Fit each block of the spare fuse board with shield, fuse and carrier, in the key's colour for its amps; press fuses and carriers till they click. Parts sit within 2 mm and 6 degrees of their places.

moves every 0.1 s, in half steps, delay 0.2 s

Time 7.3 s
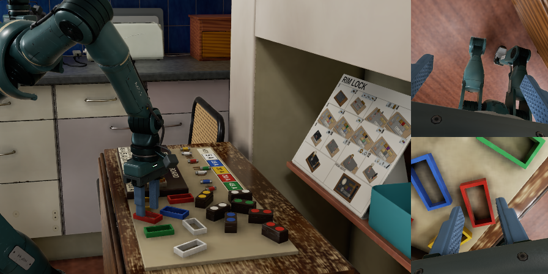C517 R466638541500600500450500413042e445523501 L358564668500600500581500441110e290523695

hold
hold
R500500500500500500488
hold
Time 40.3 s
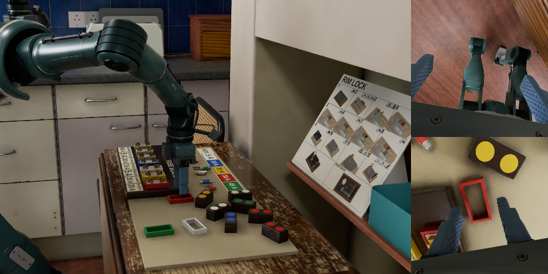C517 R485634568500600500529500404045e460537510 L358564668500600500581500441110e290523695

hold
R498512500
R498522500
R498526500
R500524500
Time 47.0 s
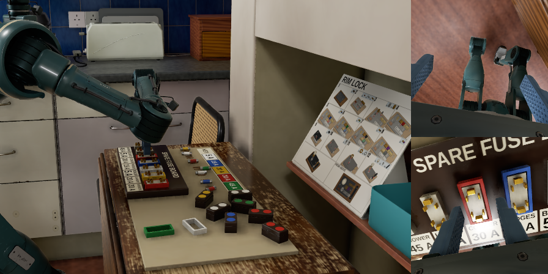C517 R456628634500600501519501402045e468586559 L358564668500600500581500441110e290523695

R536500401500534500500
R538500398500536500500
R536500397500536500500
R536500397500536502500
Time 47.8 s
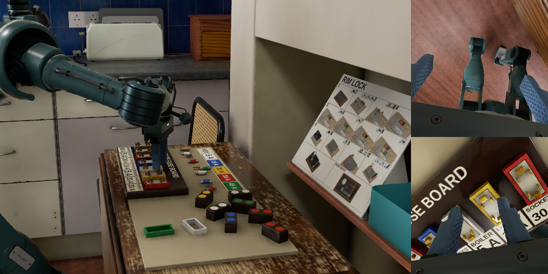C517 R471628593500600501469501405045e465558516 L358564668500600499581500441110e290523695

R538500398500536500500e460384463
R538500398500536500500e459404473
R538498398500536500500
R538500396500536500500
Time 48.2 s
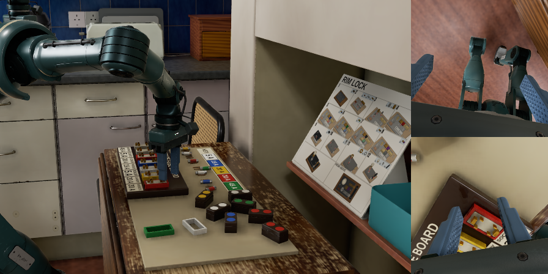C517 R478628571500600501445500416045e457533509 L358564668500600500581500441110e290523695

R538500398500536500500
R538506398500536500500
R536514399498534500500
R533524407498532500500
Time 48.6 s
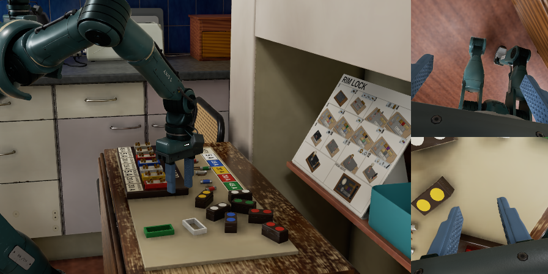C517 R487628549500600501425500434045e450522506 L358564668500600500581500441110e290523695

R530528419500528500500
R521524444500520500500
R512516469500510500500
R503508488498504500500
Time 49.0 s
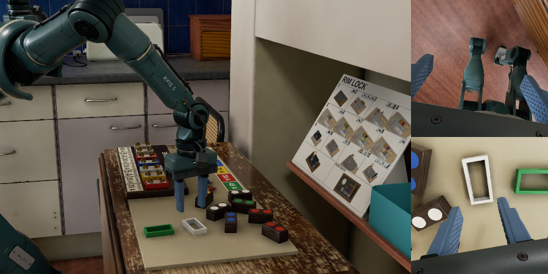C517 R493633530500600501412500452045e449523504 L358564668500600500581500441110e290523695

hold
hold
R500512502
R498522502
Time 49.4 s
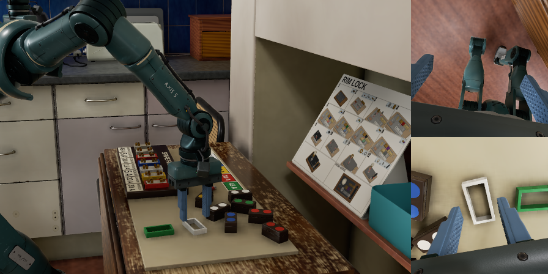C517 R494635528500600500411500455045e450523504 L358564668500600500581500441110e290523695

R498524502
R500520500
R500516500
R500510500
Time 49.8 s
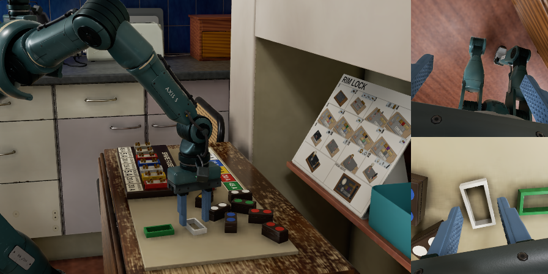C517 R494639528500600500411500455045e452526505 L358564668500600500581500441110e290523695

R500506500
hold
hold
R500500500500500500485
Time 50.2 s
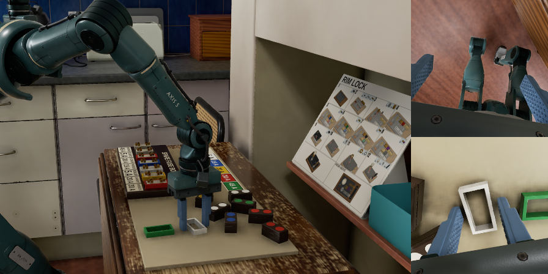C517 R494641528500600500411500455045e452527505 L358564668500600500581500441110e290523695

hold
hold
hold
hold
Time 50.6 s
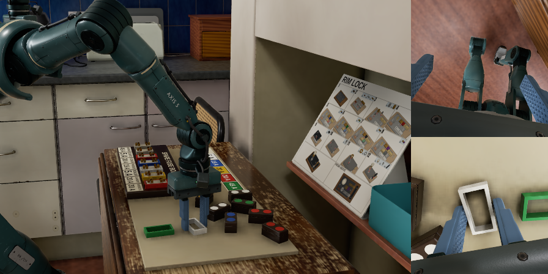C517 R494641528500600500411500455032e452527505 L358564668500600500581500441110e290523695

hold
R500488500
R498472504500498500500
R494452519500494500500
R487440541500488500500
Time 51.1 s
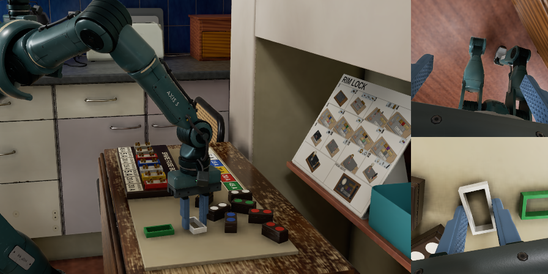C517 R494638529500600500411500454032e451525505 L358564668500600500581500441110e290523695

R478444566502480500500
R470458587500472500500
R467478597500468500500
R464494599500468500500
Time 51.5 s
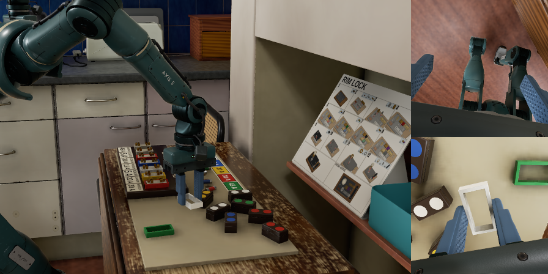C517 R489627542500600500418500442032e449519505 L358564668500600500581500441110e290523695

R464502601500470500500
R464502603500470500500
R466502601502468502500
R466500601502468502500
